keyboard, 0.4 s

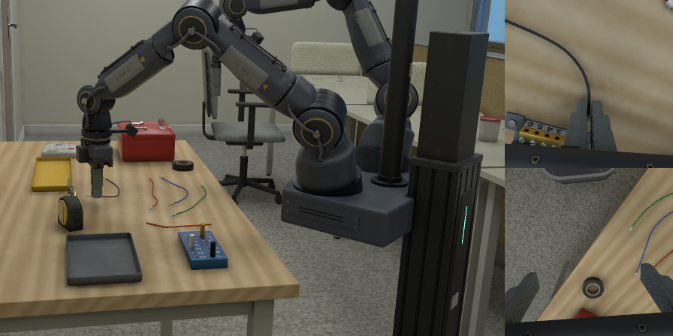R -47 256 1878, 0 100 0, -58 0 -82, 110. L -346 476 1587, 0 100 0, 46 0 -89, 4. Camera 1309, 1 24 97, 100 -5 0

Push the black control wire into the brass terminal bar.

L> a6 f2 s1 e10 x4
